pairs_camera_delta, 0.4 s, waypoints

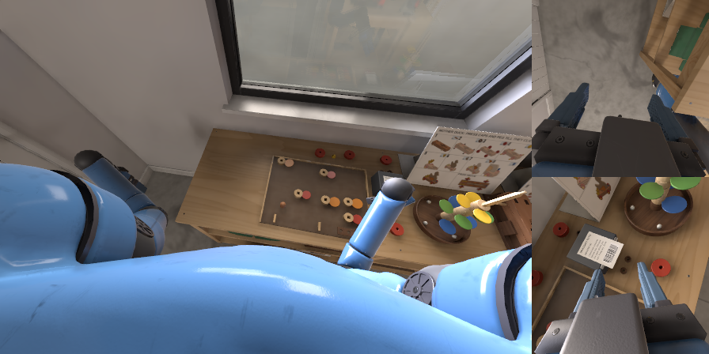R 535 73 708, 62 15 77, 36 82 -45, 53. L -605 51 806, 0 48 88, 99 13 -7, 94. Base. Camera 1650, 0 -48 -88

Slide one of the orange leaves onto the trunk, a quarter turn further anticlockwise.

R: position x=-137 y=+1 z=+60 rotation rx=+0.3 ry=-2.9 rz=-5.1 | base forward=+0 left=+0 turn_left=+0.0
